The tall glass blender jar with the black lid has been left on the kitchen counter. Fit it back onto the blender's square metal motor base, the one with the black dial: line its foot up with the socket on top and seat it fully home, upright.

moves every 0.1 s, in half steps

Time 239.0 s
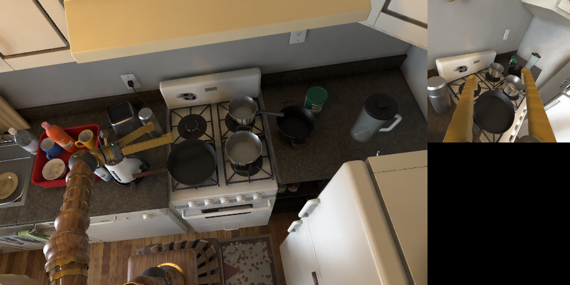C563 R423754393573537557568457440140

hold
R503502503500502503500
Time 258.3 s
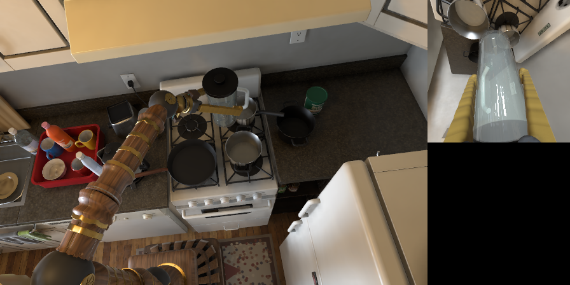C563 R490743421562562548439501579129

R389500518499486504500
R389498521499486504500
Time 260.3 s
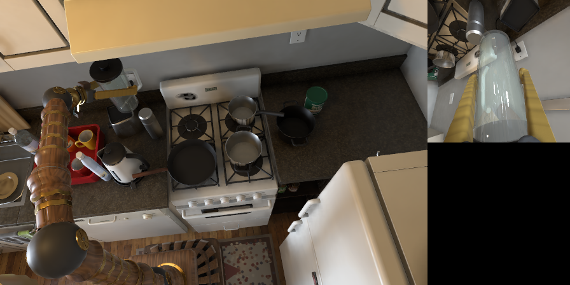C563 R372746451536563569411500546129

R425540531
R436546529
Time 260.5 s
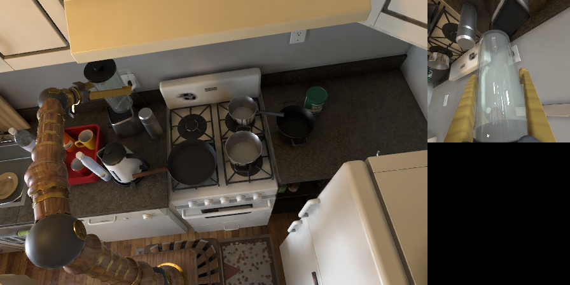C563 R363750454534563570410500544129

R443552527499496501500
R449556525
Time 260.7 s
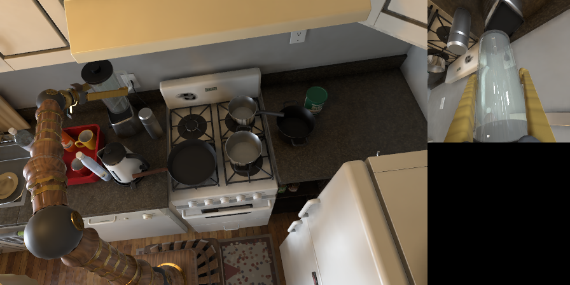C563 R357756457533563570410500543129

R456556521
R464548518
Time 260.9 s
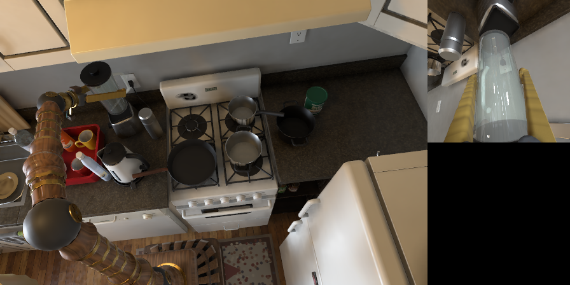C563 R352762460533563570410500543129

R476536512
R484520507
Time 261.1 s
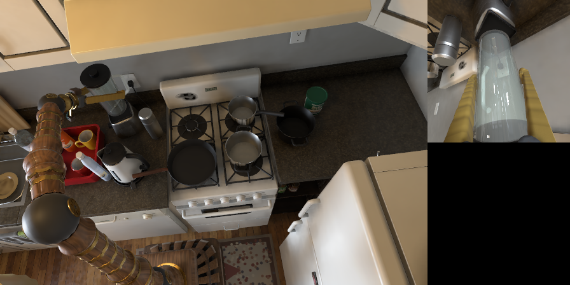C563 R349767461533563570410500543129

R491508503
R496502501500500500500
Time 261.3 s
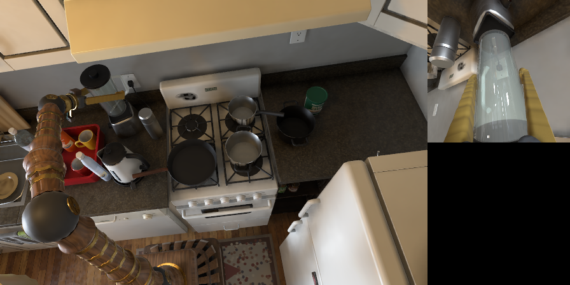C563 R348768462533563570409500542129

R500498500
hold
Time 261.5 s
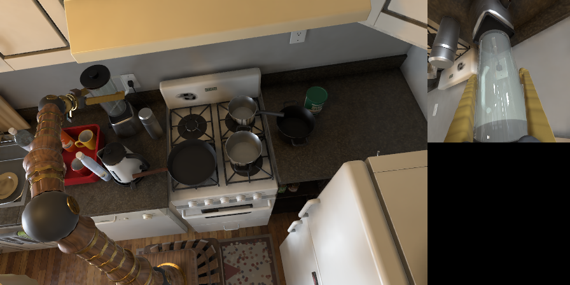C563 R348769462533563571409500542129

hold
hold
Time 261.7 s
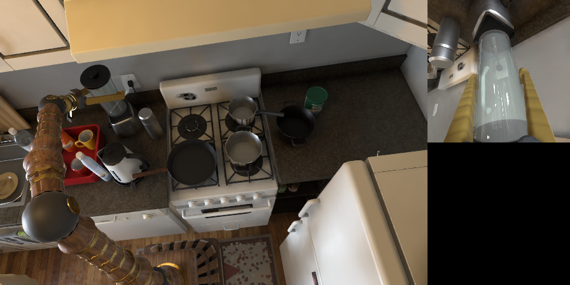C563 R348769462533563571409500542129

R500504500
R500512500501500499500
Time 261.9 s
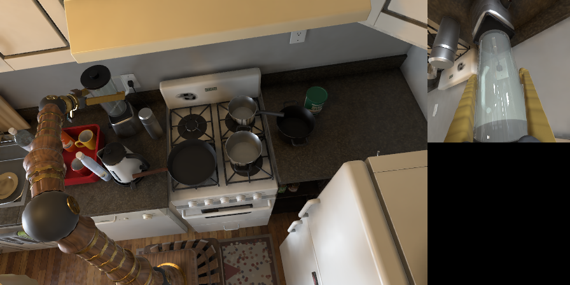C563 R348769462533563571409500542129

R500518497
R500518497
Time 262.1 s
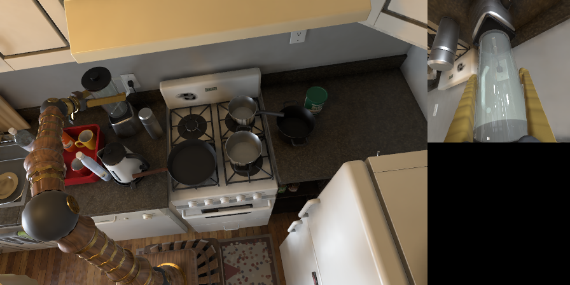C563 R348772462533562571409500542129

R500518500
R500516500499500499500
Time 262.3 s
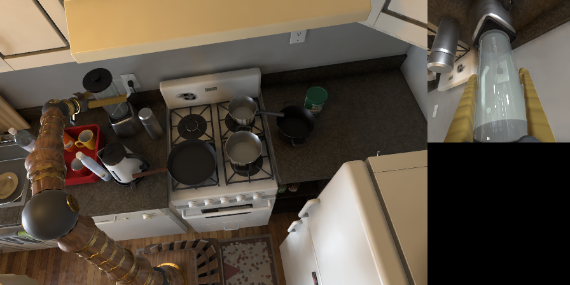C563 R348774462533562571409500542129

R499514499
R499512499
